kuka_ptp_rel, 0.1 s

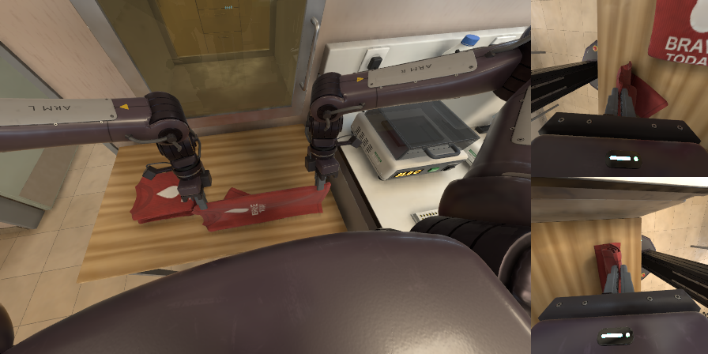R joints 117 51 -130 119 -77 22 65, 337 -254 142, -33 -4 -94, -94 7 32, 4. L joints 108 27 -118 109 -72 28 73, 367 109 142, -33 3 -94, 94 -8 -33, 5. Torso joints 686. Base. Camera 121 -18 642, 50 -13 -86, -26 -97 0

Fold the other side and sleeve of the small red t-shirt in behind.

R: PTP_REL {A1 1.02, A2 1.04, A3 0.32, A4 1.91, A5 -0.57, A6 -0.38, A7 0.94}
R: GRIP(6.6)
L: PTP_REL {A1 0.55, A2 1.25, A3 0.63, A4 1.97, A5 0.06, A6 -0.50, A7 0.90}
L: GRIP(6.4)
